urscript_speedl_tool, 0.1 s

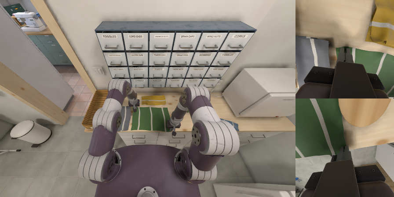R 195 805 313, 0 100 0, 100 0 -1, 4. L -120 805 527, 0 99 17, 100 0 0, 6. Base. Head 0 52. Camera 828, 0 78 62, 100 0 0

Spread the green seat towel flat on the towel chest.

speedl(in_tool([0.072, -0.045, -0.103, 0.01, 0.10, 0.00]), a=5) # right
rq_move(222) # right
speedl(in_tool([-0.070, 0.014, -0.107, 0.01, -0.01, -0.02]), a=5) # left
rq_move(222) # left
set_base([0.000, 0.000, 0.00])
set_head([0.00, 0.00])
